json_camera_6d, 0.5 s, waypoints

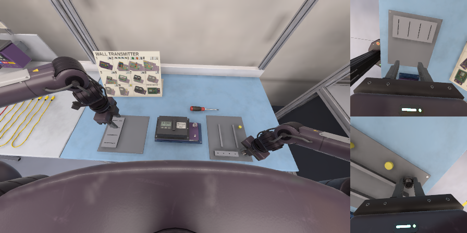R 395 203 662, 0 49 87, 56 72 -41, 25. L -288 22 572, 0 49 87, -1 -87 49, 50. Base. Head 0 60. Camera 693, 0 -49 -87
{"right": {"position": [0.395, 0.203, 0.662], "rotation": [0.832, -0.484, 0.272, 0.556, 0.723, -0.411], "gripper": 0.025}, "left": {"position": [-0.288, 0.022, 0.572], "rotation": [-1.000, 0.009, 0.000, -0.008, -0.871, 0.491], "gripper": 0.050}, "base": [0.000, 0.000, 0.000], "head": [0.001, 1.051]}

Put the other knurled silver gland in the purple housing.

{"right": {"position": [0.384, 0.181, 0.631], "rotation": [0.681, -0.638, 0.360, 0.732, 0.593, -0.335], "gripper": 0.001}, "left": {"position": [-0.288, 0.022, 0.571], "rotation": [-1.000, 0.010, 0.002, -0.008, -0.871, 0.491], "gripper": 0.050}, "base": [0.000, 0.000, 0.000], "head": [0.002, 1.051]}
